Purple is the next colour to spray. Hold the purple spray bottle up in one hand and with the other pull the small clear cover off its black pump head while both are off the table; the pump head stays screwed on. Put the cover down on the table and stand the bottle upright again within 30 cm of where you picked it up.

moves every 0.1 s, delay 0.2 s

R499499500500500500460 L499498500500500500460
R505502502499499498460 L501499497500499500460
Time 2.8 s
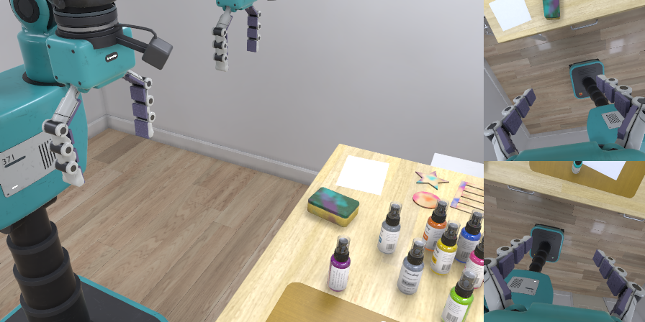C533 R460576370500600500453500412116e372474414 L498579467500600500453500412116e409472498

R515509505499497494460 L505501491500497500460
R529517508498494489460 L510504482500494500500
R541525511496492485471 L515506474500492500460
R550530513495490482500 L519507467500490500464
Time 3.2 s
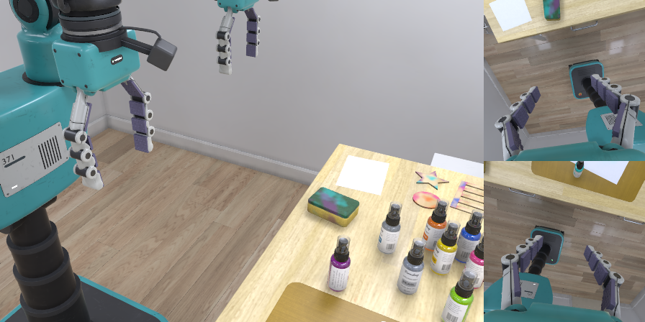C533 R462578370504600499455501411076e373474414 L499579465500600500455500411091e410472498

R554533515495490480500 L521508463500489500500
R556534516495489479500 L522508460500488499500
R556534516495489479500 L523508459499487499500
R556534516495489479500 L523509459499487499500
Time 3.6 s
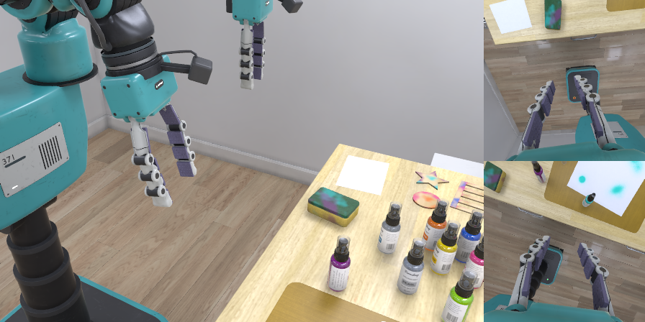C533 R482591375527596495467504406060e382477412 L507583452499600501467500405042e421476491

R556534516495489479500 L524509459499487500500
R556534516495489479500 L524509459500487500500
R556534516495488479500 L524509459500487500500
R556534516495488479500 L521508462499488499500
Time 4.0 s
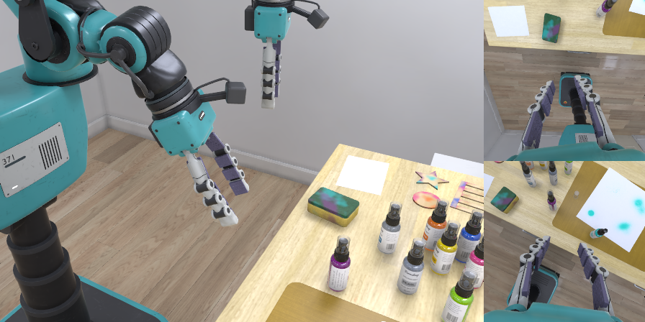C533 R502603381549587495481505402060e396485410 L516586438499600501483500402042e431482483

R555533516495489479500 L519507466499490499500
R549530515496490481500 L515505472499492499500
R541525513496492484500 L511504479500493499500
R529517508497494488500 L507502487
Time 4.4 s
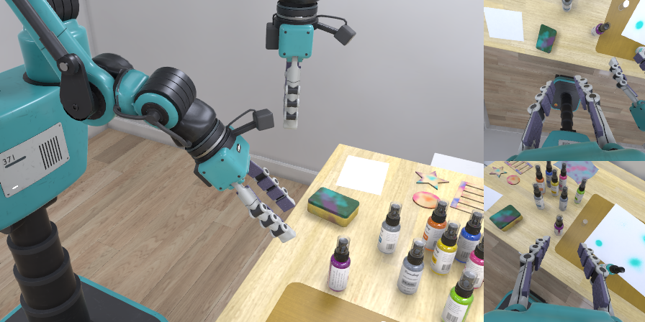C533 R521615386569572498495502400060e411498407 L523589426500600500495500400042e438489476

R517510505 L503500493
R507503503499498496500 L500499497499499500500
L499498499
hold
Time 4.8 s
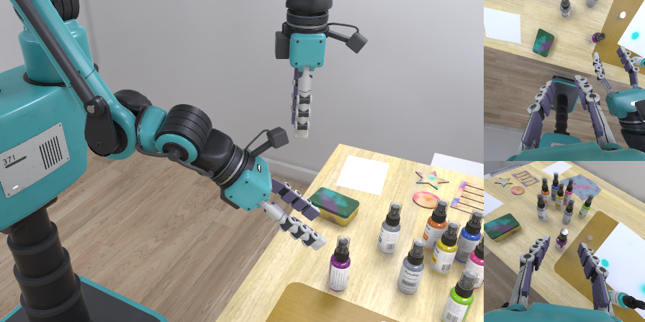C533 R529620388576565500500500400060e418506406 L525590422500600501499501400042e440491474

hold
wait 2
L498498501
R498497500 L498497501
L498497501
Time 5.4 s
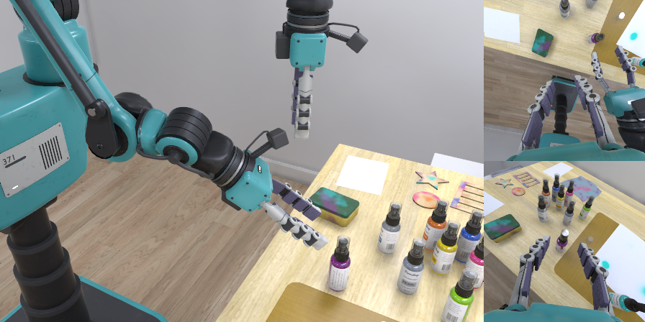C533 R529620388577564500501500400060e418506406 L525590422500600500500500400042e440491474

hold
hold
R500500500
R502509500
R505520500
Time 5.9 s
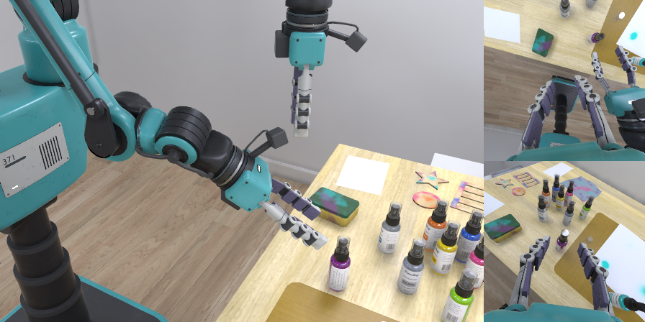C533 R529620388577564500501500400060e418506406 L525590422500600500500500400042e440491475

R510535500
R515546500 L499498500
R519549501
R522545501
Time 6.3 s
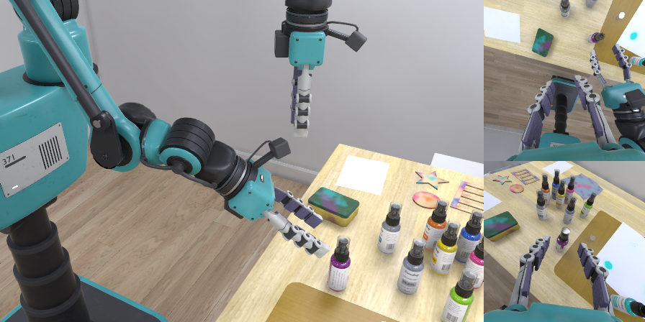C533 R531626388577564500501500400060e421511405 L525590422500600500500500400042e440491475

R521534501
R519523500
R512512500
hold
